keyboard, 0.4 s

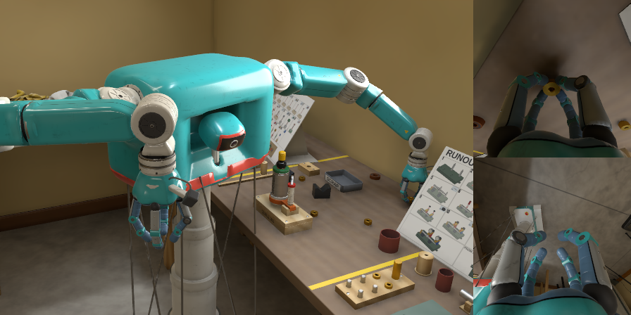R -120 450 736, 1 100 1, -100 1 2, 28, tips 0 -21 123, 21 0 123, 0 21 123, -21 0 123. L 615 745 1494, 1 100 0, 47 0 -88, 20, tips 0 16 123, 17 0 122, 0 -18 123, -17 0 122. Base. Camera 771, 1 38 93, 100 -3 0

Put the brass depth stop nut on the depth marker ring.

L> a1 r82 s1 x14
